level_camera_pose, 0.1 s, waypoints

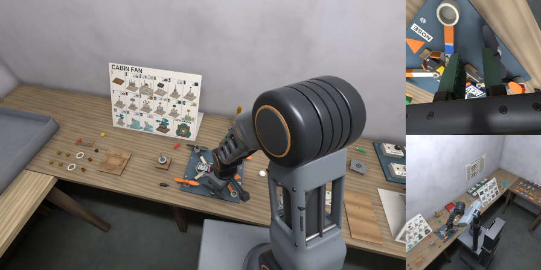R 69 677 300, -1 100 0, -69 -1 -72, 24. Base. Head 8 52. Camera 748, 0 79 62, 100 0 0
R517669325499600500431499428024 B500500500 E500500

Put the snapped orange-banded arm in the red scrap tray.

R525674328500600500412500452024 E498500
